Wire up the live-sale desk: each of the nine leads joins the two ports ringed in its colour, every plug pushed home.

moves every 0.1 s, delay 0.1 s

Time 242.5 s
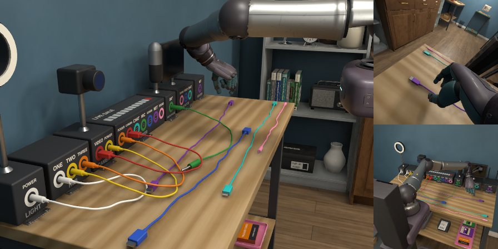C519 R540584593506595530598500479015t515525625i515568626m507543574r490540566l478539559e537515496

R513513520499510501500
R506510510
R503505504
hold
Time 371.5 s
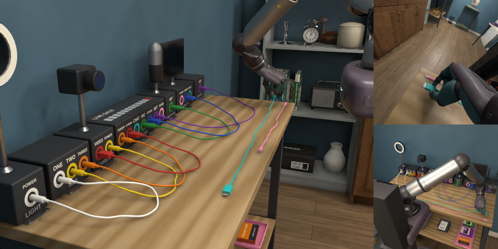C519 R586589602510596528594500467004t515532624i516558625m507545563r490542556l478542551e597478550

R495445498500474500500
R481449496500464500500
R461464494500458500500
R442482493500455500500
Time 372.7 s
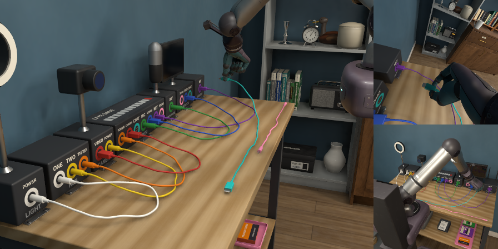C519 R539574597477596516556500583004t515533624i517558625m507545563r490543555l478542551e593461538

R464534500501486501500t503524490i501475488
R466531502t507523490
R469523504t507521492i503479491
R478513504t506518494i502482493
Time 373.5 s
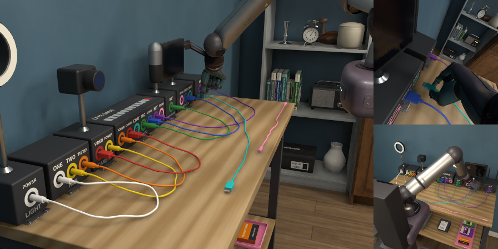C519 R520588598473596510536500593004t517533624i516558625m507545562r490543555l478542551e583475542

hold
R497499500500501500500
R493499501501502500500t500511497
R490499502501503500500
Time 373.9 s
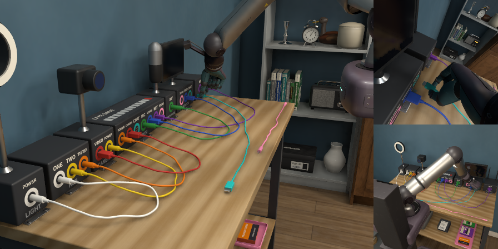C519 R520588598473596511537500593004t518532624i516558625m507545562r490543555l478542551e583476542

R490499502
R492499502
R494499502
R495499502
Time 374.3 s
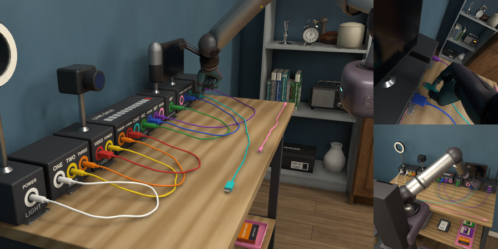C519 R516588599473596512539499592005t517532624i516558625m507545562r490543555l478542551e581478542

R496499501
R496499501t499511497
R496499500
R496499500
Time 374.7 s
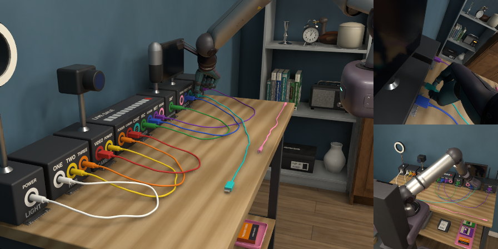C519 R515588600473596512539499592005t517532624i516558625m507545562r490543555l478542551e580479542

R496500500
R496500500t501514496i502486495
Rt502516495i503483494
Rt502518494i503481492
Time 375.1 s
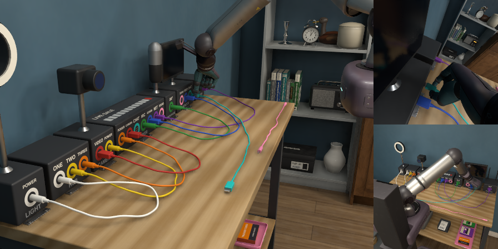C519 R514588600474596512539499592004t515533624i516559625m507545562r490543555l478542551e579480542

Rt503520492i504478490
Rt503523491i505476489
Rt504524490i505475488
Rt503523491
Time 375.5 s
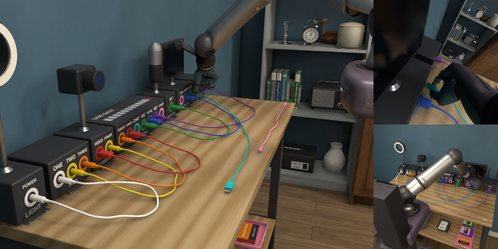C519 R514588600474596512540499592003t515534623i517559625m507545562r490543555l478542551e579480542

hold
Rt505530486i507468483m500500501
R496499498t505531485i507467482
R495499498t505532485
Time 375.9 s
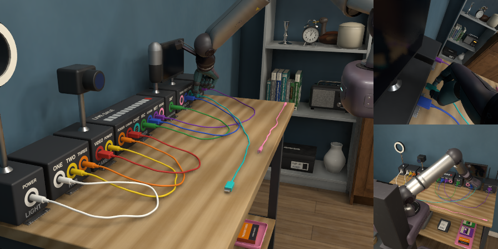C519 R514588600474596512539499592003t515534624i516559625m507545562r490543555l478542551e579480542

R493499497502499500500t505531485
R492499498
R492499499500499501500
R492499499497499502500
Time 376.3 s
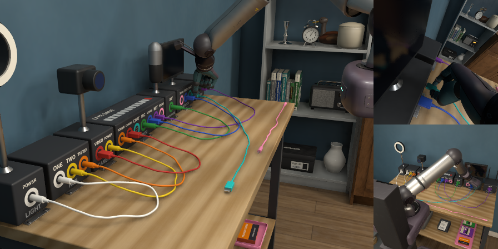C519 R513588600474596513540498592002t514535623i516559625m507545563r490543555l478542551e578480542

hold
R493499499498499502500
hold
hold
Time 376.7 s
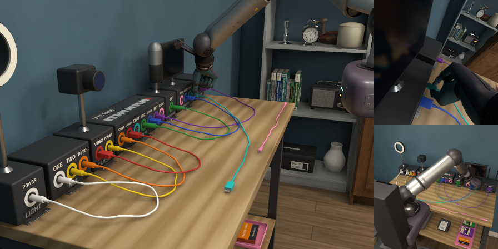C519 R513588600473596511540500592002t514535623i516559625m507545563r490543555l478542551e579481543

hold
hold
R497499498t504517494i504480492
R500499499t500502500i500498500
R501499500t500498500i499502500
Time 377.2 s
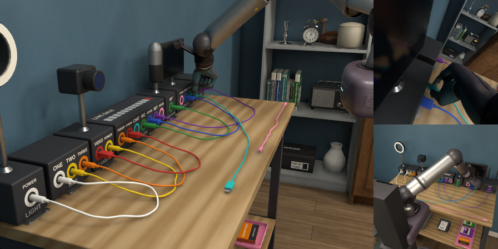C519 R513588600473596511540501592003t514535623i517560626m507545563r490543555l478542551e579481543

R503498499t500496500i499503500
R505492495500497500500t501493500i500505499m500500502r500499502l500499501
R508485487500493500500i500505499m500498504r500498504l500498504
R512480473500489500500t501496501m500499507r500498507l501497504e518471494
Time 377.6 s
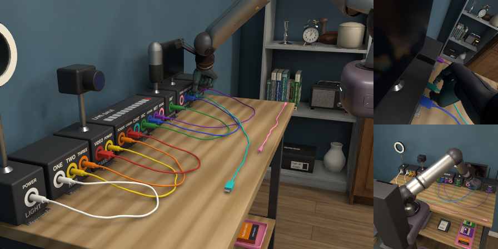C519 R513587600472596510537501593011t514529623i516565625m507545564r490542557l478541551e580480543

R516480457500485500500m500500504r500500505l501499505
R516485441500481500500m500500505r500500503
R513492429500478500500i500499500m500500505r500500502l500500503
R510498422499477500500m500499503r500500502l500499502
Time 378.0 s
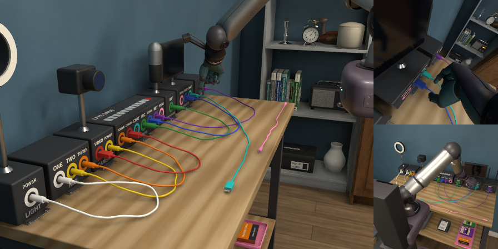C519 R517581585471596506520500598014t515527624i515568625m507543571r490541563l479540557e586468539

R508500420499477500500m500500502r500500502l500500502e507478485
R508501419499476500500e507483488
R508501419500476500500r500499501e505488491
R508501419500476500500r500499501e502491492
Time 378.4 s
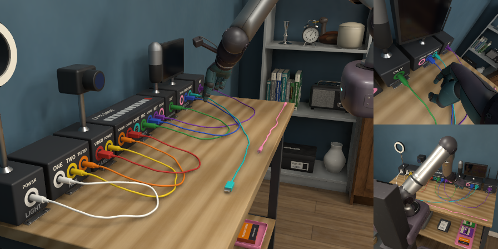C519 R520581562471596498497501600014t515527624i515567625m507543573r490541565l478539559e588460534

R507500420500476500500e499494493
R507501420500476500500e495496494
R507501420500476500500e492499494
R507501419499476500500e487501493
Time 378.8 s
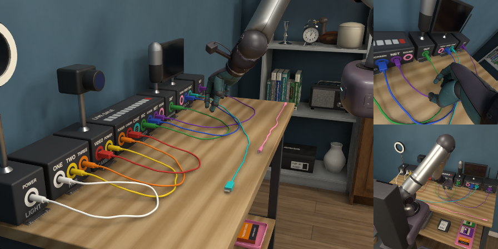C519 R522582531473596490466500594014t515527624i515567625m507543574r490540566l478539559e588457531

R507500419499477500500e483503492
R507500420499477500500e479505491
R507501420500476500500e475508489
R507501420500476500500e470510486
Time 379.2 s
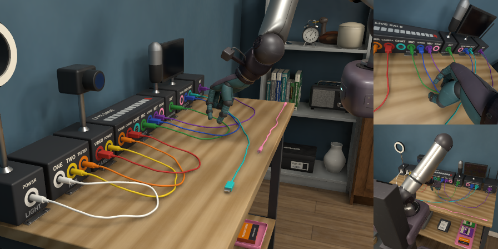C519 R524582504477596483442501582014t515527624i515567625m507543574r490540566l478539559e583458528

R507501420500476500500e467512483
R507501420500476501500
R507502420499477501500
R507502420499477500500
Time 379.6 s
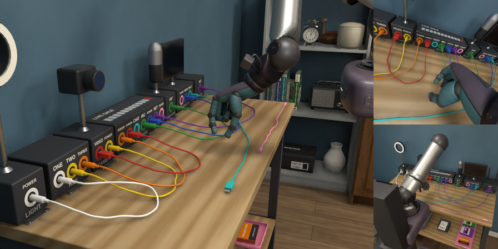C519 R526583477482596477422500563014t515527624i515567625m507543574r490540566l478539559e572461523

R506503423499478500500
R506505434500480500500e468516471
R505508447500484500500e472518477
R504511463500487500500
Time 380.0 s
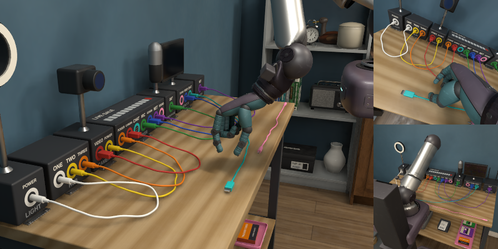C519 R528584452488596473409500542014t515527624i515567625m507543574r490540566l478539559e560466512

R503513477500491500500
R502510489
hold
R501501499
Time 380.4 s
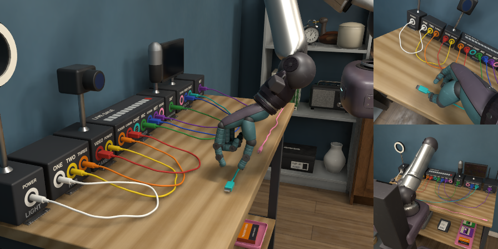C519 R529588444491596473405500533014t515527624i515567625m507543574r490540566l478539559e553472508

hold
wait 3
R502499502
hold
hold
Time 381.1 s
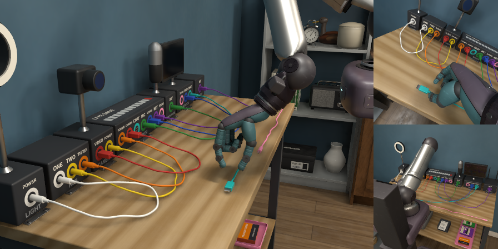C519 R529588444491596473405500532014t515527624i515567625m507543574r490540566l478539559e553472507

hold
hold
R500504497
R499510493499500501500
R498515490
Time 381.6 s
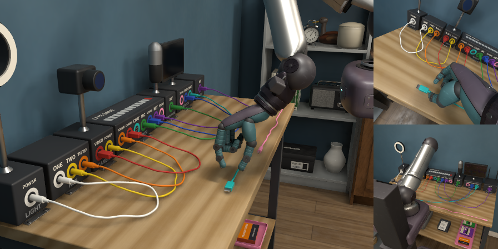C519 R529589444491596472405500532014t515527624i515567625m507543574r490540566l478539559e553472508

R498517491
R499516493
R500514496
R501511499
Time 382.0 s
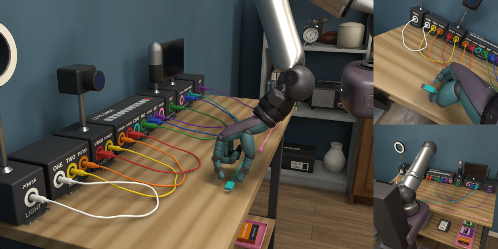C519 R528594441490595472405500532014t515527624i515567625m507543574r490540566l478539559e548479505

R501508500
R501505500
hold
Rt500499500
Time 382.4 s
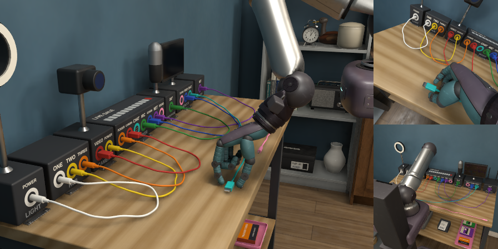C519 R528597440490595472405500532013t515527624i515567625m507543574r490540566l478539559e546482505

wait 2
Rt500503500i500497500
R501500500
Rt500504500i500497500
Rt500504500i500497500
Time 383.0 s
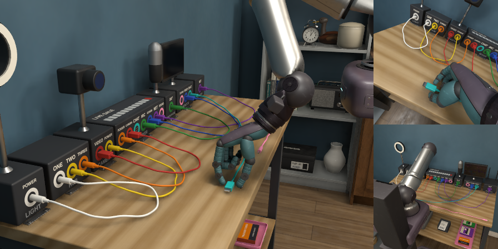C519 R528597440491595472405500532012t515528624i515565625m507543574r490540566l478539559e546482505

R500499501t500504500i500497500
Rt500499500i500496500
Ri500496500
Ri500496500
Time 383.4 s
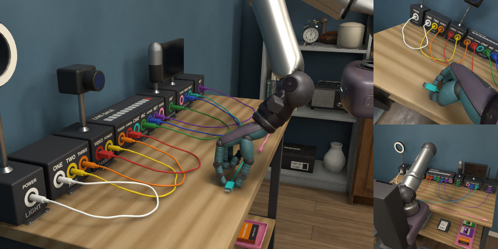C519 R528597440491595472405500532008t515530624i516562625m507543574r490540566l478539559e546482505

R502497500t500499500i501496500
R502495500i501496500
R501491500i500496500
R500488501i500495500
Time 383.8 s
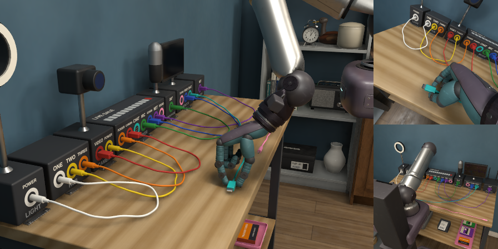C519 R528596440490595472405500532008t515528624i516557626m507543574r490540566l478539559e546482504

R497483503t501511498i501492497e510483504
R493479506500503500500t502521494i503483492m500500497r500500497l501500498e513479505
R487477512500512500500t503529489i505477487e513478502
R480477518500522500500t503527490m500500497r500500497l501501497e511480498
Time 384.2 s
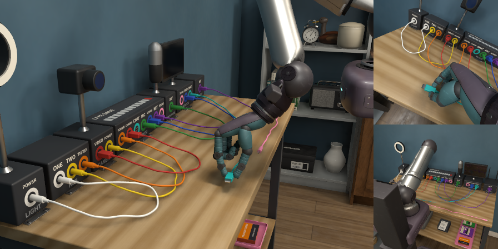C519 R526590441490595472406500534005t515530624i516555625m507543572r490540564l479539558e549476505

R472480527500532500500t503527490i505476488m500500497r500500497e508485496
R466483534500540500500m500500497l500500498e505491496
R464487541500544500500m500500497r500500497l500500498e502496498
R465489546500546500500e500501500
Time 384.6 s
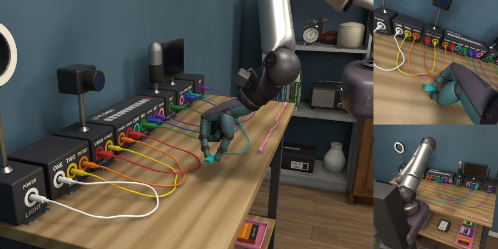C519 R516584451480595477425500566004t515530624i516555625m507543568r490540561l479540555e552471505

R469492550501547500500m500500497r500501497l500501498e497506502
R472495552501547500500
R475497553501547500500m500500497r500501498l500501498
R476499554500546500500
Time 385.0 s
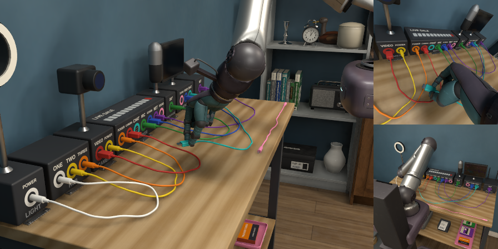C519 R505582468472596491470500595004t515531624i516555625m507544565r490541558l478541553e552472506

R476500552500544500500
R477502550500541500500m500501499r499501499l500500499
R478504544500533500500
R479507539501524500500
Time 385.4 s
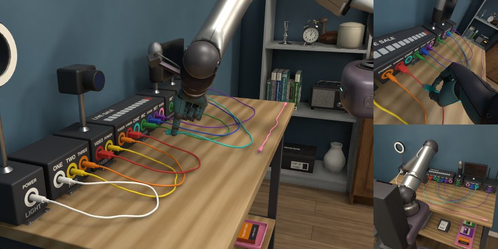C519 R496582485471596506520500598004t515531624i516555625m507544564r490542557l478541552e550477508

R476510535501513500500
R472514533
R472513526500502501500e494521506
R476510519
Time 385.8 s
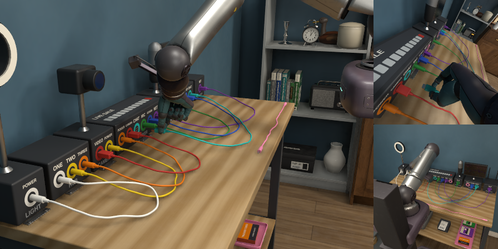C519 R488586497473596511535499594005t515531624i516555625m507545563r490542556l478541551e548483509

R485505511
hold
hold
hold
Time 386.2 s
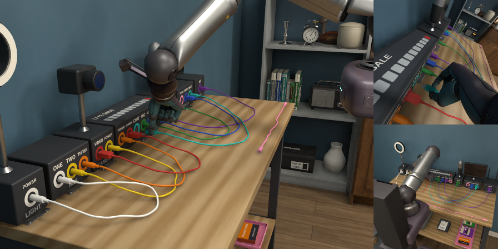C519 R483588501473596511536500593005t515531624i516555625m507545563r490542556l478541551e546487510

R501499500
hold
R500499501
R498499503500502501500
R495499504500503502500
R493499506500503503500
R493499506500503503500
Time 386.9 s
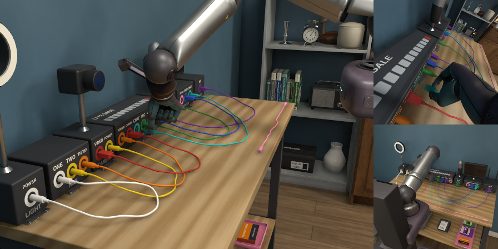C519 R482588501472595511537500593005t515531624i516555625m507545563r490542556l478541551e546488510

R494499505
R496499503
R498499502499501501500
hold
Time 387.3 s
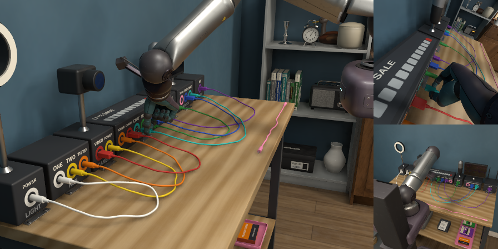C519 R479588503470595512540501592005t515531624i516555625m507545563r490542556l478541551e546489510

hold
hold
R500499501
R499499502
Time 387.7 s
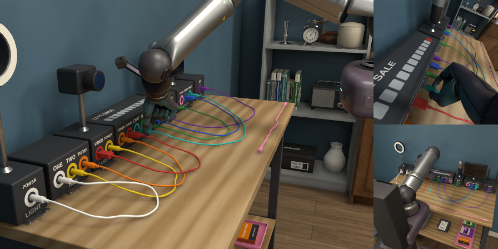C519 R479588503469594512540502592005t515531624i516555625m507545563r490542556l478541551e546489510

R498499503
R498499502
R497499502
R497500501
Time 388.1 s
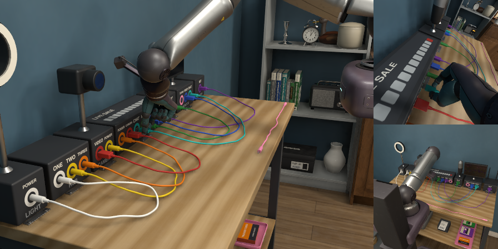C519 R478588504469594512540502592005t514531624i516555625m507545563r490542556l478541551e546489510

R496500501
R496500501
R496499501
Rt507526490m500501499r500501499
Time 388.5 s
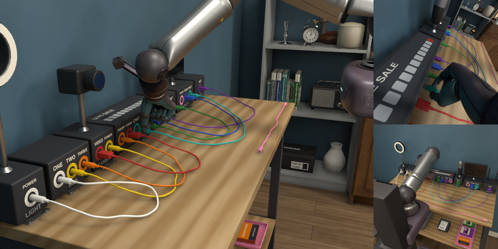C519 R477588504470595512540502591004t512531624i516556625m507545563r490542556l478541551e545490510

R497499500
hold
hold
R500499500
R502499499
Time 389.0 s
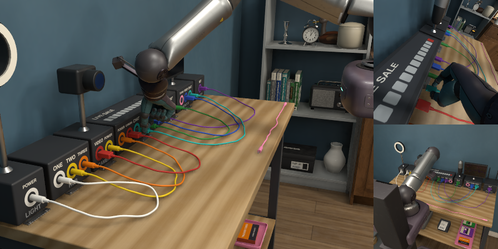C519 R477588504470595512540501591004t512532624i516556625m507546562r490543556l478541551e545490510

R504499499500501501500
R504499499500503500500
R504499500500503500500
R502499500
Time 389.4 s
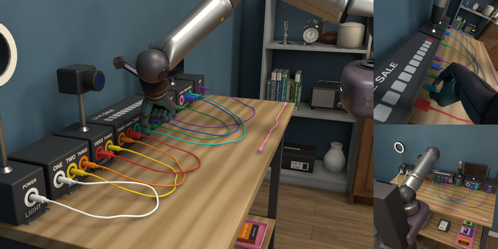C519 R478588504469594512541502591005t514531624i516556625m507546562r490543556l478541551e545490510

R501499501
R499499501
R498499501
R497499501
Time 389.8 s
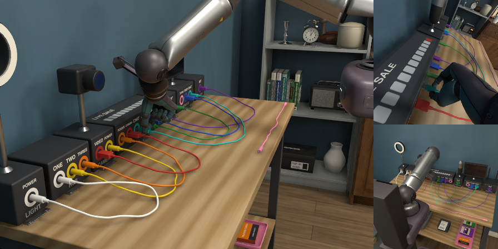C519 R478588504470595513543502590005t514531624i516556625m507546562r490543556l478541551e545490510

R496499501
R496500501
R496500501
hold
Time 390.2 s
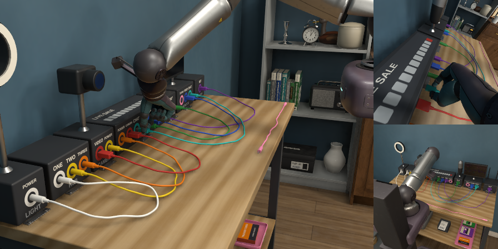C519 R477588504470595513543501590005t514531624i516556625m507546562r490543556l478541551e545491509

hold
Rt508526490i505475488
hold
hold
R496499501t508532486i506469483
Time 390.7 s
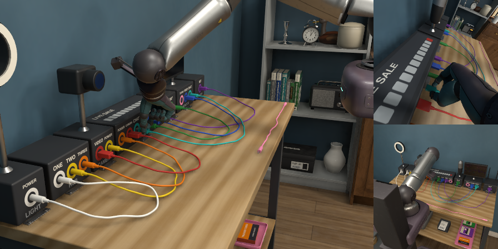C519 R477588504470595513543501590005t514531624i516556625m507546562r490543556l478541551e545491509

R495499501501500501500t508534485i507468482
R494499501502500500500t509534484
R493499500503500500500i507467481
R492499501500500501500
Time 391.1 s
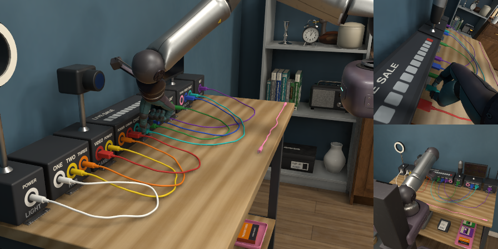C519 R476588504471595513543500590004t513532624i516556625m507546562r490543556l478541551e544491508

R492499502497500502500
R493499503496500503500
Rt506532485
hold
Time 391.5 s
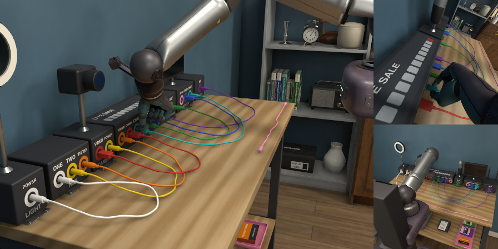C519 R476588504471595512544502590003t513533623i516557625m507546562r490543556l478541551e544492508

hold
hold
hold
R494500499502499500500
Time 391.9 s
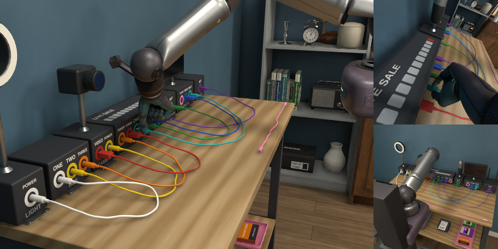C519 R475588505470595512544503590003t509534623i516557625m507546562r490543556l478541551e544491509

R493500499503499500500
R492500499500499501500
R492500500496499503500t512531486
R492500500
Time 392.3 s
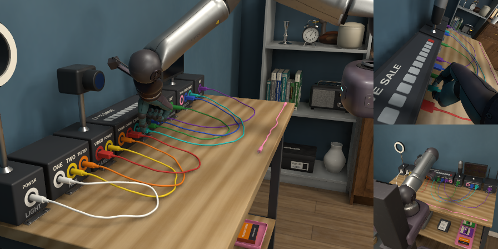C519 R475588504471595513544501590002t508535622i516558626m507546562r490543556l478541551e544492508

R492500500499499502500t511530486i508464480
R492500499
R492500499
hold
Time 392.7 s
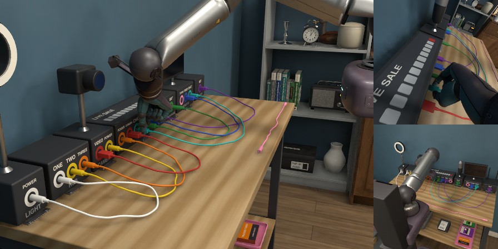C519 R474588505470595511544503590002t506536622i516558626m507546562r490543556l478541551e544492509

R493500499500499501500
hold
R494500498
R495500498
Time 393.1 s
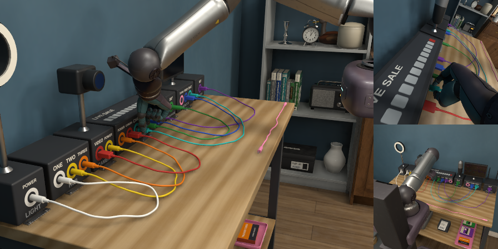C519 R474588505470595512544503590001t505536621i516559626m507546562r490543556l478541551e544492508

R496500499
R497500499
R498500499
R499500499
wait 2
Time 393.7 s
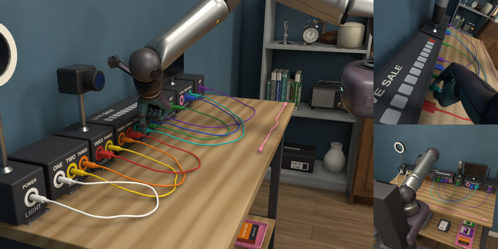C519 R474588505470595512543503590001t506536621i516558626m507546562r490543556l478541551e544492509

hold
Rt506515495i503480492
R499499499t500501500i500499500
Rt500498500i500502500
R501500499t501496500i500503500
